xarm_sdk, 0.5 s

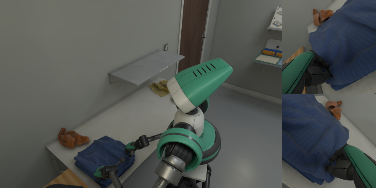R 367 -45 60, 2 -1 -100, 97 -25 2, 0, tips 16 51 123, 15 71 125, 6 44 70, -10 40 61, -21 40 55. L 452 176 60, 1 -1 -100, -92 39 -1, 0, tips 16 -51 123, 15 -66 125, 6 -45 64, -10 -41 57, -22 -41 52. Base. Camera -47 826 1170, 30 -79 -53, -94 -34 -2
right.set_servo_cartesian([367.4, -44.8, 60.1, 178.9, 0.6, 75.3])
right.set_gripper_position(0)
right.move_thumb(15.8, 51.4, 123.2)
right.move_index(14.8, 70.8, 124.8)
right.move_middle(6.1, 44.3, 69.8)
right.move_ring(-9.9, 40.2, 60.5)
right.move_little(-20.8, 40.3, 54.8)
left.set_servo_cartesian([452.2, 176.1, 59.9, -179.6, -0.1, -113.1])
left.set_gripper_position(0)
left.move_thumb(16.0, -51.1, 123.2)
left.move_index(15.3, -66.3, 125.3)
left.move_middle(6.2, -45.0, 64.3)
left.move_ring(-9.9, -41.2, 57.0)
left.move_little(-21.6, -40.9, 51.6)
base.move(0.0, 0.0, 0.0)

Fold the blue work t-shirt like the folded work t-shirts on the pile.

right.set_servo_cartesian([367.5, -45.8, 53.9, 180.0, 0.9, 75.5])
right.move_thumb(17.9, 70.0, 114.4)
right.move_index(18.0, 48.7, 118.9)
right.move_middle(6.1, 44.7, 64.4)
right.move_ring(-9.8, 41.6, 56.7)
right.move_little(-21.4, 41.2, 51.1)
left.set_servo_cartesian([452.3, 175.7, 55.6, -180.4, -0.2, -113.2])
left.move_thumb(17.2, -70.2, 114.2)
left.move_index(19.0, -43.9, 118.0)
left.move_middle(6.2, -44.7, 63.0)
left.move_ring(-9.9, -42.6, 55.6)
left.move_little(-21.4, -41.4, 51.0)
base.move(-0.1, -0.1, 0.0)
